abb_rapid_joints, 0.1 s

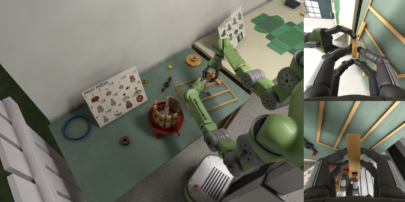R joints 32 4 61 30 147 141 -89, 486 -349 119, -3 43 -90, -99 -12 -2, 25, tips 19 -21 146, 18 20 146, -18 20 146, -18 -21 146. L joints -32 1 43 44 76 -63 -56, 493 -269 148, 12 -90 -43, -4 42 -90, 10, tips 19 13 146, 18 -13 146, -18 -6 147, -18 6 147. Torso joints 778. Base. Camera 201 627 1220, 36 -43 -83, -77 -63 0
T_ROB_R: MoveAbsJ [31.9,3.7,60.9,30.4,146.9,140.7,-89.3], vmax, fine, tool0;
T_ROB_R: g_MoveTo 24.8;
T_ROB_R: Set_thumb [18.8,-20.9,146.1];
T_ROB_R: Set_index [18.4,19.9,146.3];
T_ROB_R: Set_middle [-18.4,20.1,146.3];
T_ROB_R: Set_ring [-18.4,-20.7,146.1];
T_ROB_L: MoveAbsJ [-32.3,0.8,43.2,44.5,76.4,-62.7,-56.2], vmax, fine, tool0;
T_ROB_L: g_MoveTo 9.8;
T_ROB_L: Set_thumb [18.7,13.2,146.2];
T_ROB_L: Set_index [18.4,-12.7,146.5];
T_ROB_L: Set_middle [-18.4,-6.4,146.8];
T_ROB_L: Set_ring [-18.4,6.5,146.8];
Set_torso [778.1];
Set_base [0.0,0.0,0.0];

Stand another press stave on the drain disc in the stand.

T_ROB_R: MoveAbsJ [31.9,3.6,61.0,30.4,146.8,140.8,-89.3], vmax, fine, tool0;
T_ROB_R: g_MoveTo 10.1;
T_ROB_R: Set_thumb [18.8,-14.4,144.1];
T_ROB_R: Set_index [18.4,10.4,143.3];
T_ROB_R: Set_middle [-18.4,10.6,143.3];
T_ROB_R: Set_ring [-18.4,-10.7,143.1];
T_ROB_L: MoveAbsJ [-32.3,0.9,43.2,44.5,76.4,-62.7,-56.2], vmax, fine, tool0;
T_ROB_L: g_MoveTo 0.4;
T_ROB_L: Set_thumb [18.8,-6.1,137.8];
T_ROB_L: Set_index [18.4,13.5,132.8];
T_ROB_L: Set_middle [-18.4,17.0,132.2];
T_ROB_L: Set_ring [-18.4,-16.9,132.2];
